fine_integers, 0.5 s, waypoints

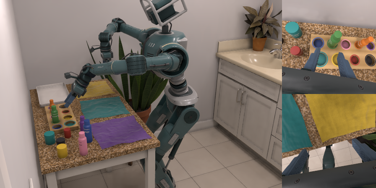R 365 -176 160, 0 0 -100, 11 -99 0, 110. L 601 227 134, 62 2 -78, 3 -100 -1, 43. Base. Camera 478 1645 785, -17 -90 -40, -98 19 -1
36479,-17585,15995,-31362,-1730,-6,11000,60133,22696,13372,-29531,-343,-10304,4314,0,0,0

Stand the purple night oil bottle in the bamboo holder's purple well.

36477,-17571,16012,-31369,-1730,-15,11000,50600,29634,12091,-29299,-1528,-10046,4614,-21,20,1
